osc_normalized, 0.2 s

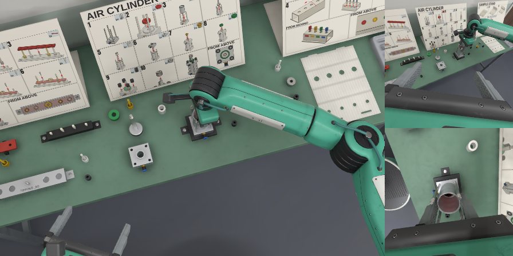R 703 28 98, 1 6 -100, 100 -2 1, 45. L 451 321 402, 69 -45 -57, -55 -83 -1, 110. Camera 291 169 1373, 29 -8 -95, -28 -96 0

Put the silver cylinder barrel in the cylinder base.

[-0.002, -0.003, -0.036, 0.000, 0.000, 0.000, 0.36, 0.000, 0.000, 0.000, 0.000, 0.000, 0.000, -1.00]
